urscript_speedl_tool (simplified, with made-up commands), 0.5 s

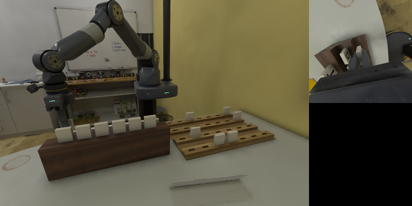R -339 232 465, 0 100 0, -27 0 96, 12. Base. Camera 359, -1 32 95, 100 3 0

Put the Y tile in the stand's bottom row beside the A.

speedl(in_tool([0.001, 0.001, 0.100, 0.00, 0.00, 0.00]), a=5)
rq_move(254)
set_base([0.000, 0.000, 0.000])
